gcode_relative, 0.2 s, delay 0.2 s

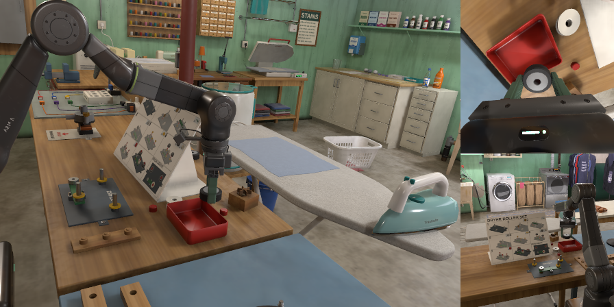R 635 -87 86, 0 0 -100, 39 92 0, 57. Base. Camera 236 -830 501, 49 81 -34, 87 -49 9

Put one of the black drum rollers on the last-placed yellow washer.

G91 G1 X-40.3 Y25.4 Z7.2 A0.0 B0.0 C0.0 S46.8
